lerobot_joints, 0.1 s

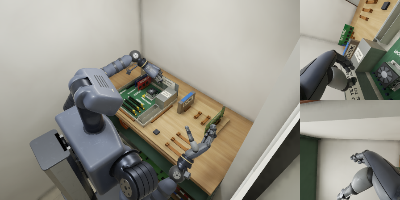R joints -20 4 2 139 113 -6 16, 422 -193 341, 44 58 68, 82 -57 -5, 96, tips 15 -12 123, 21 106 124, 4 106 125, -13 107 122, -28 104 102. L joints 47 52 -32 80 99 -70 -88, 619 315 157, 49 -9 -87, -2 99 -11, 19, tips 15 -30 124, 23 -63 126, 6 -64 126, -10 -40 66, -21 -39 60. Torso joints 684. Base. Camera -81 -491 1088, 43 55 -72, 78 -63 -2
{"right_j1.pos": -20.1, "right_j2.pos": 3.6, "right_j3.pos": 1.6, "right_j4.pos": 139.5, "right_j5.pos": 113.2, "right_j6.pos": -5.8, "right_j7.pos": 16.4, "right_grip.pos": 100, "right_thumb_x.pos": 15.0, "right_thumb_y.pos": -12.1, "right_thumb_z.pos": 123.1, "right_index_x.pos": 21.1, "right_index_y.pos": 105.7, "right_index_z.pos": 124.2, "right_middle_x.pos": 4.0, "right_middle_y.pos": 106.4, "right_middle_z.pos": 125.3, "right_ring_x.pos": -12.5, "right_ring_y.pos": 106.7, "right_ring_z.pos": 121.6, "right_little_x.pos": -28.1, "right_little_y.pos": 104.4, "right_little_z.pos": 102.2, "left_j1.pos": 46.7, "left_j2.pos": 52.0, "left_j3.pos": -31.8, "left_j4.pos": 80.4, "left_j5.pos": 98.7, "left_j6.pos": -70.0, "left_j7.pos": -88.2, "left_grip.pos": 20, "left_thumb_x.pos": 14.7, "left_thumb_y.pos": -29.8, "left_thumb_z.pos": 124.2, "left_index_x.pos": 23.4, "left_index_y.pos": -63.3, "left_index_z.pos": 125.8, "left_middle_x.pos": 6.0, "left_middle_y.pos": -64.0, "left_middle_z.pos": 125.6, "left_ring_x.pos": -9.6, "left_ring_y.pos": -39.9, "left_ring_z.pos": 65.8, "left_little_x.pos": -21.5, "left_little_y.pos": -38.9, "left_little_z.pos": 59.6, "t1.pos": 683.8, "forward.pos": 0.0, "left.pos": 0.0, "turn_left.pos": 0.0}

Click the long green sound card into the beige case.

{"right_j1.pos": -20.1, "right_j2.pos": 3.5, "right_j3.pos": 1.7, "right_j4.pos": 139.5, "right_j5.pos": 113.3, "right_j6.pos": -5.8, "right_j7.pos": 16.3, "right_grip.pos": 100, "right_thumb_x.pos": 14.9, "right_thumb_y.pos": -12.0, "right_thumb_z.pos": 123.1, "right_index_x.pos": 21.1, "right_index_y.pos": 105.6, "right_index_z.pos": 124.3, "right_middle_x.pos": 3.9, "right_middle_y.pos": 106.3, "right_middle_z.pos": 125.3, "right_ring_x.pos": -12.6, "right_ring_y.pos": 106.7, "right_ring_z.pos": 121.6, "right_little_x.pos": -28.2, "right_little_y.pos": 104.3, "right_little_z.pos": 102.2, "left_j1.pos": 48.2, "left_j2.pos": 48.0, "left_j3.pos": -34.7, "left_j4.pos": 84.3, "left_j5.pos": 92.6, "left_j6.pos": -66.6, "left_j7.pos": -80.3, "left_grip.pos": 20, "left_thumb_x.pos": 14.9, "left_thumb_y.pos": -29.4, "left_thumb_z.pos": 124.2, "left_index_x.pos": 23.4, "left_index_y.pos": -63.4, "left_index_z.pos": 125.8, "left_middle_x.pos": 6.0, "left_middle_y.pos": -64.1, "left_middle_z.pos": 125.6, "left_ring_x.pos": -9.6, "left_ring_y.pos": -39.8, "left_ring_z.pos": 65.7, "left_little_x.pos": -21.2, "left_little_y.pos": -38.9, "left_little_z.pos": 59.5, "t1.pos": 683.8, "forward.pos": 0.1, "left.pos": 0.0, "turn_left.pos": 0.0}
